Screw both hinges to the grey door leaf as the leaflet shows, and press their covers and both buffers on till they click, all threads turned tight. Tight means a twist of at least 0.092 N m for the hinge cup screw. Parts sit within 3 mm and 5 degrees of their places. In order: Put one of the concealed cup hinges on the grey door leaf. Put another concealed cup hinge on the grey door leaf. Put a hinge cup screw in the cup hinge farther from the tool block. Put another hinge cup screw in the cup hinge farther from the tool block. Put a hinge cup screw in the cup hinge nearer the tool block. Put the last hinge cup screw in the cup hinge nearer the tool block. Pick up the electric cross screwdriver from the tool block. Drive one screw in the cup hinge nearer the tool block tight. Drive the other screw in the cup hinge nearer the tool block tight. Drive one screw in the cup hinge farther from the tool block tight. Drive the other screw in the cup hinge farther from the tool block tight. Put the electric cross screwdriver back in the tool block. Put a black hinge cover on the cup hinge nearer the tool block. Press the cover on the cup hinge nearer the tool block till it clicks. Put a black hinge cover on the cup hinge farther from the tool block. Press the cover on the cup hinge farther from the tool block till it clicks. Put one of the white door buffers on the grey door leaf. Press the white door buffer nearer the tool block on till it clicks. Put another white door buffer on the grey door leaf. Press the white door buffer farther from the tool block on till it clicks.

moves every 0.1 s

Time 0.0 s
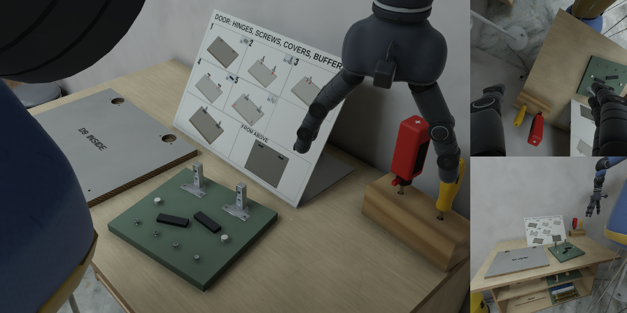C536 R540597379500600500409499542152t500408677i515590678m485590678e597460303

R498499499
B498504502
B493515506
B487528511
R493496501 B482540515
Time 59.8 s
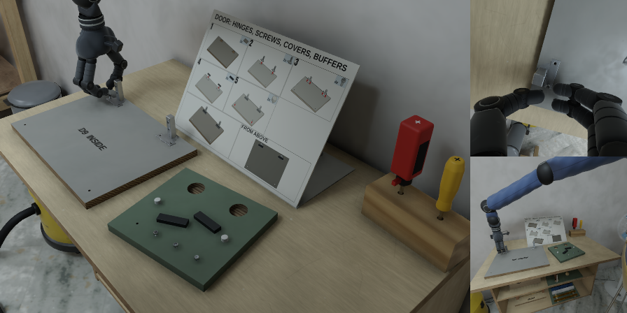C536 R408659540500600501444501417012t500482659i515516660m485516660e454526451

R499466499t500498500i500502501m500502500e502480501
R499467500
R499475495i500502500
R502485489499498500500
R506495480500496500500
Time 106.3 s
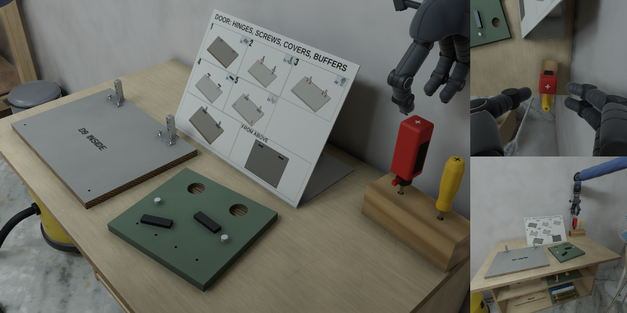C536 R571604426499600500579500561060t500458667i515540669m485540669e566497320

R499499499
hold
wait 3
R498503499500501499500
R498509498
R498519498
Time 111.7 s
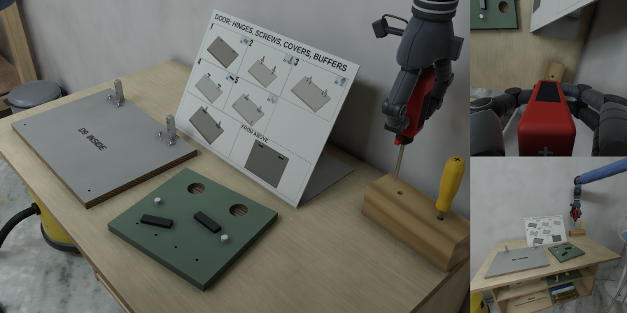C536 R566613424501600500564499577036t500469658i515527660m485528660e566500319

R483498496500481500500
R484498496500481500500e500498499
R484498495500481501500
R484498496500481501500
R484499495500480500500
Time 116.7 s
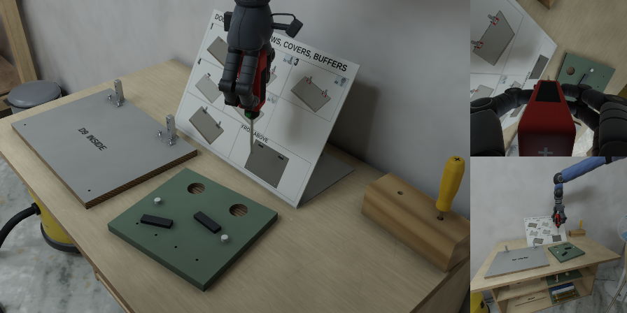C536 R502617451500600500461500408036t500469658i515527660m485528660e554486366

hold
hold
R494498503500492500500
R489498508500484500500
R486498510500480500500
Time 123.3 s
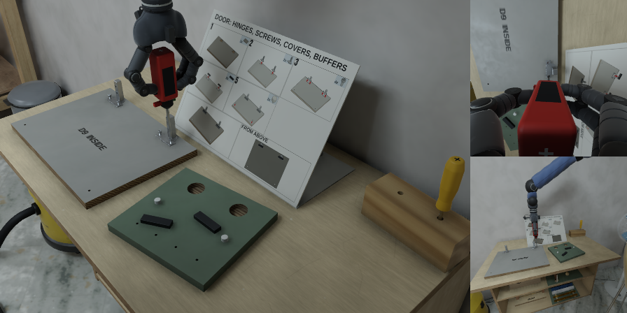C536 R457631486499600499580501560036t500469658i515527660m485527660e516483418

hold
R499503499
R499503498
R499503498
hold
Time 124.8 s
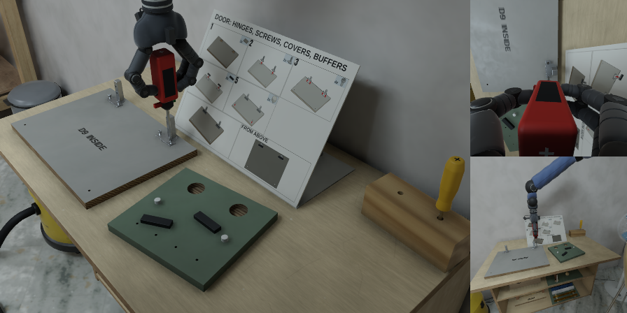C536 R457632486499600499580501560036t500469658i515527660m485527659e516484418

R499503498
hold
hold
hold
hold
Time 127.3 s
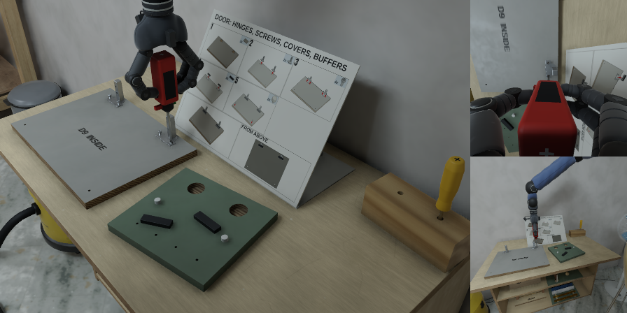C536 R457634486499600499580501560036t500469658i515527660m485528660e516485418

hold
hold
hold
hold
R499502499500502499500
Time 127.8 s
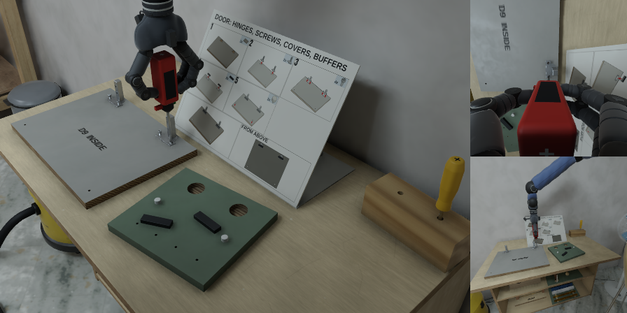C536 R457634486499600499579502561036t500469658i515527660m485528660e516484418

hold
hold
hold
hold
R499501499500501500500
R499499499500500500500
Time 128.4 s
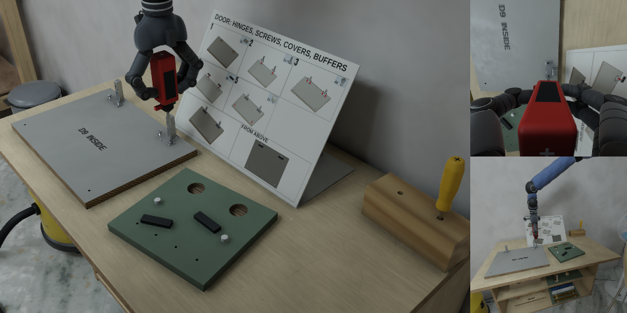C536 R457633486499600499579501562036t500469658i515527660m485528660e516484418

R499499499500497500500
R499499499500495500500i500486493
R499495499500496500500
R499490499
R499484500500501499500
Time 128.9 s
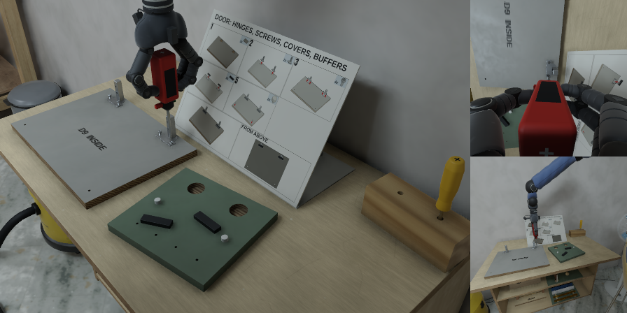C536 R457632486499600499575501566036t500469658i515527660m485528660e516483418

R498481500500504499500
R495483503500505500500
R491487508500504500500
R485493515500502500500
R480497520
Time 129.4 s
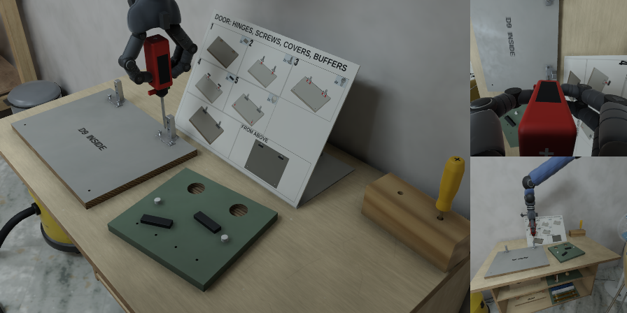C536 R453626490499600499579501562036t500469658i515527660m485528660e513480419

R484500516
R491501509
R497501502
R498499500
hold
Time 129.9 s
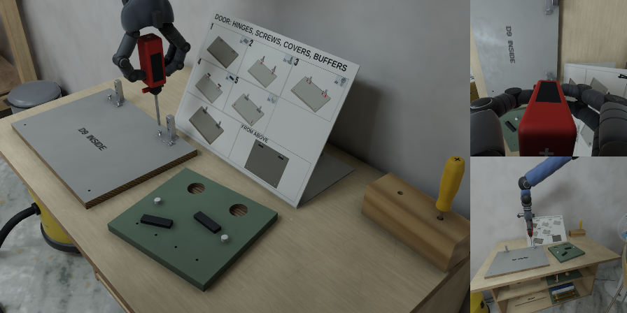C536 R450627494499600499579501562036t500469658i515527660m485528660e509482423

hold
hold
hold
hold
hold
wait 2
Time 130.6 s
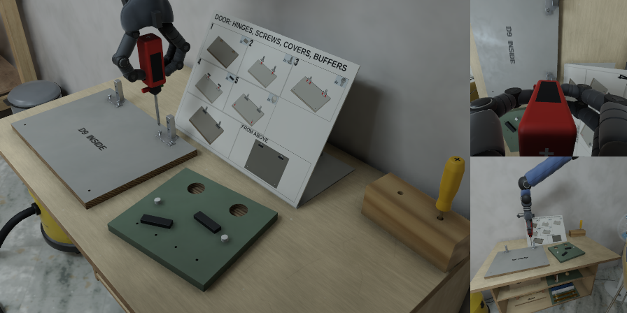C536 R450627494499600499579501562036t500469658i515527660m485528660e509482423

R499498499
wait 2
R498501498
R498504498500501499500
R498506499
R498505500
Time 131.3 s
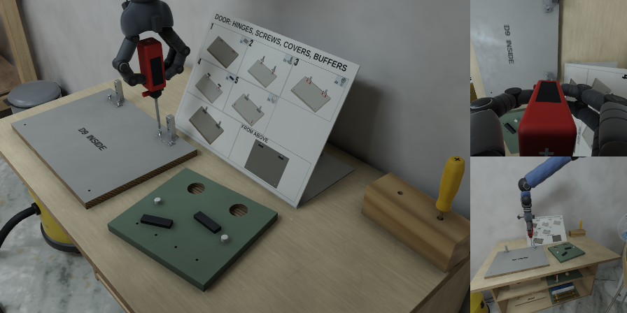C536 R450630494500600499579501561036t500469658i515527660m485528660e508483424

R498504499
R499502499
hold
R499499499
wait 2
R498500500
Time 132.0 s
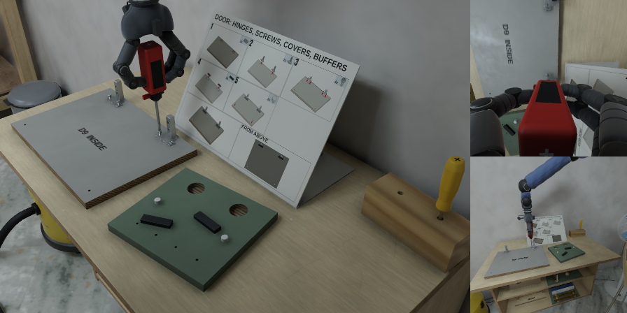C536 R450631494500600499579501561036t500469658i515527660m485528660e508484424

R498501500
R498502499
R499503499
R499504499
hold
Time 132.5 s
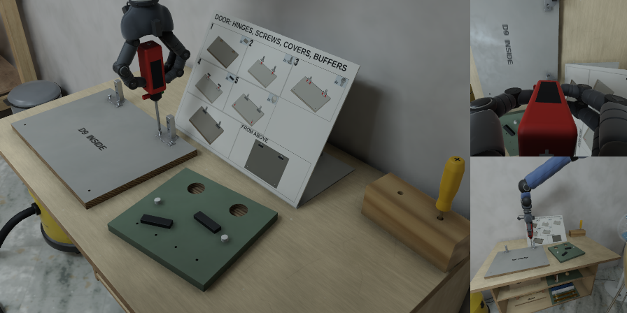C536 R450632494500600499579501561036t500469657i515527659m485528659e508485425

hold
hold
hold
R499503499
hold
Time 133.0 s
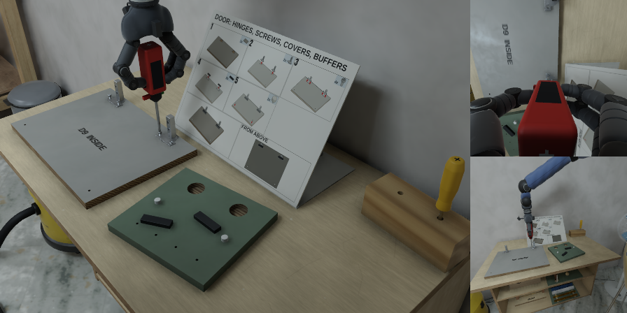C536 R450632494500600499579501561036t500469657i515527659m485527659e508485425

R499503498
hold
R498503499
R498503499
hold
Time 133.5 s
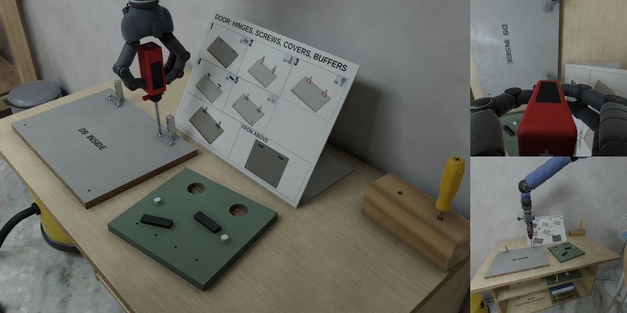C536 R450632494500600499579501561036t500469657i515527659m485527659e508485425

hold
hold
R499503499
hold
hold
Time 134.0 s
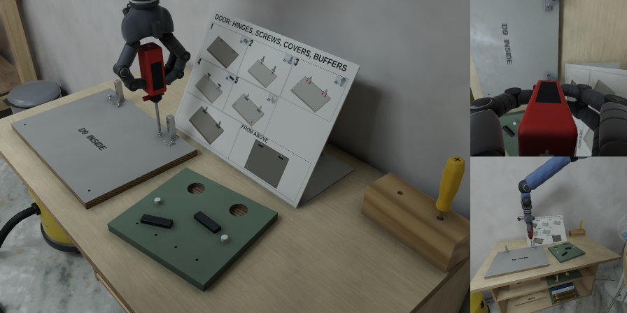C536 R450633494500600499579501561036t500469657i515527659m485527659e508485425

hold
hold
hold
hold
R498503498
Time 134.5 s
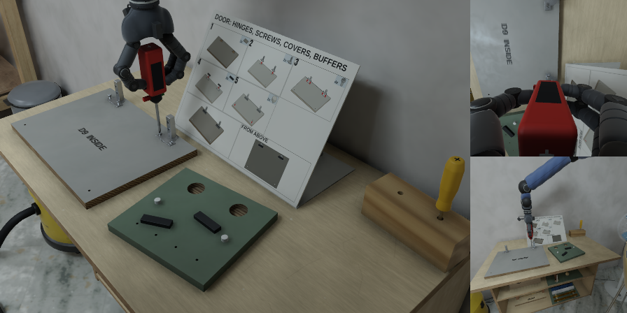C536 R450633494500600499579501561036t500469657i515527659m485527659e508486425

hold
hold
hold
hold
R499503499
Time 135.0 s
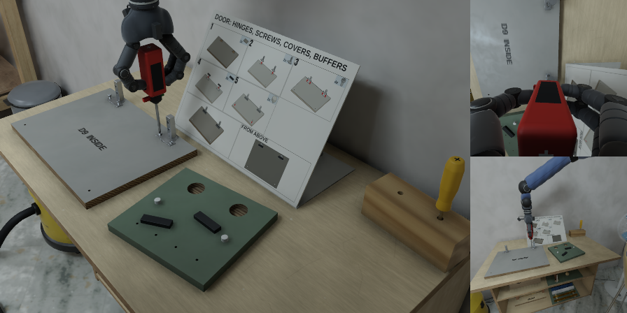C536 R450633494500600499579501561036t500469657i515527659m485527659e508486425

hold
hold
hold
hold
hold
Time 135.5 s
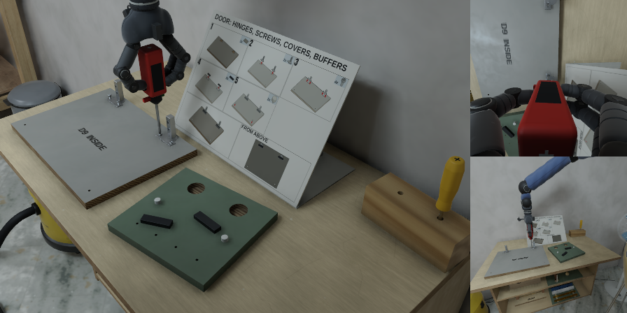C536 R450633494500600499579501561036t500469657i515527659m485527659e508486425

hold
R498502499
hold
R499503499
R499503499
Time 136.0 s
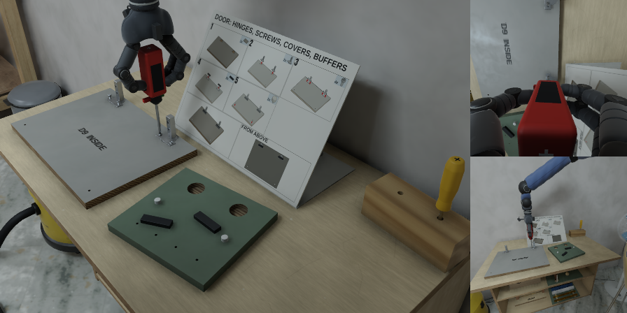C536 R450634494500600499579501561036t500469657i515527659m485528659e508486425

hold
hold
hold
Ri500487495
R499503499
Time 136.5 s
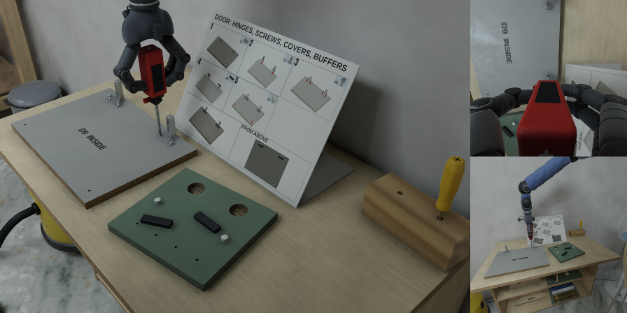C536 R450634494500600499578501562036t500469657i515527659m485528659e508486425

hold
hold
hold
hold
hold
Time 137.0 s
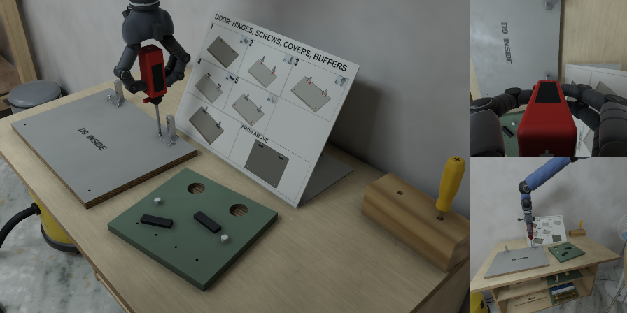C536 R450634494500600499578501562036t500469657i515527659m485528659e508486425

hold
hold
hold
hold
R498501499500501500500
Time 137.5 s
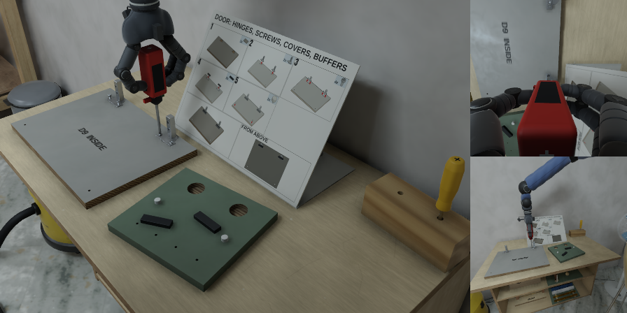C536 R450634494500600499578501563036t500469657i515527659m485528659e508486425

R498499499500500500500
R499499499500498500500
R499499498500496500500
R499496498500496500500
R498492499
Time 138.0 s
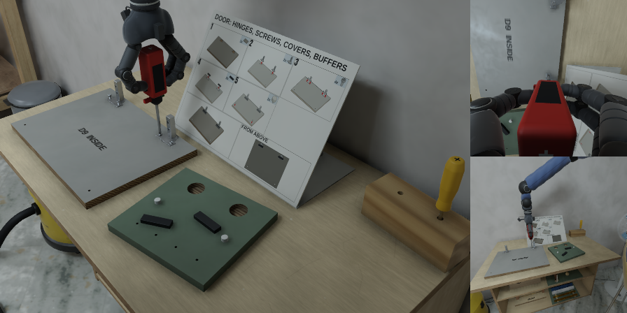C536 R450633494500600499574501567036t500469658i515527659m485528660e508485425

R497486499501501499500
R495482497501503499500e498490499
R491482497500504500500
R488486499499505500500
R484491509
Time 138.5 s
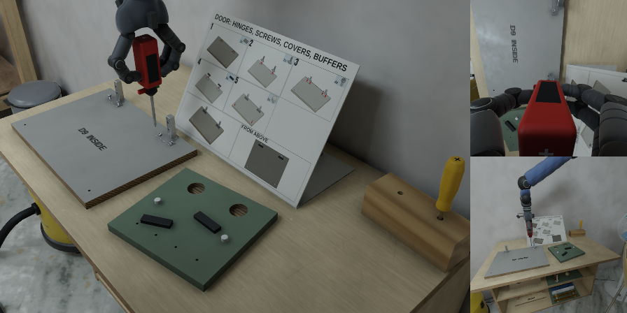C536 R447627493500600499577501564036t500469658i515527660m485528660e507481424

R479495520500502500500
R472498531
R466499537
R463498541
R463497541
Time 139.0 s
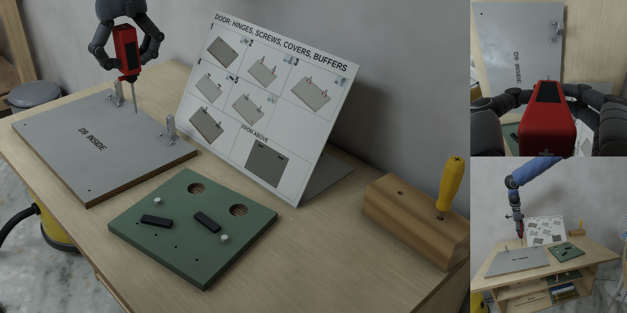C536 R433626509500600498578501562036t500469658i515527660m485528660e491484435

R464497540
R466497538
R472497532
R480499525
R492501517
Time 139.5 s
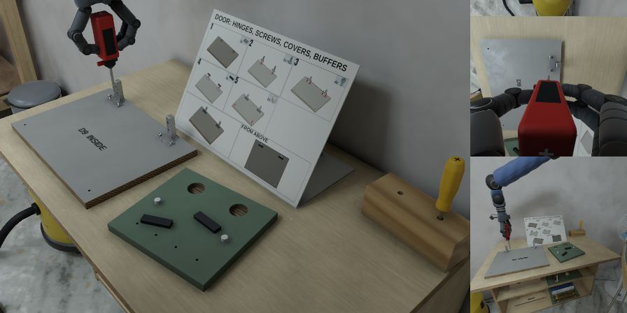C536 R417626527500600498578501562036t500469658i515527660m485528660e470489445

R501501510
R503500505
hold
R499498500
hold
